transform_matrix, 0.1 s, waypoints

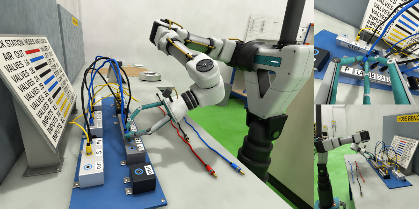R 617 39 74, 84 -16 -52, -20 -98 -2, 6, tips 0 -17 198, 6 2 198, -4 3 197. Base. Camera 682 523 354, -29 -89 -35, -96 29 6
matrix: 0.506 -0.195 0.840 0.617 -0.120 -0.981 -0.155 0.039 0.854 -0.022 -0.519 0.074; gripper: 0.006; thumb: 0.000 -0.017 0.198; index: 0.006 0.002 0.198; middle: -0.004 0.003 0.197
base: 0.000 0.000 0.000

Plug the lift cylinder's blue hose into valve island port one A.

matrix: 0.510 -0.194 0.838 0.609 -0.116 -0.981 -0.156 0.039 0.852 -0.018 -0.523 0.072; gripper: 0.015; thumb: 0.000 0.011 0.187; index: -0.002 -0.015 0.191; middle: 0.000 -0.014 0.192
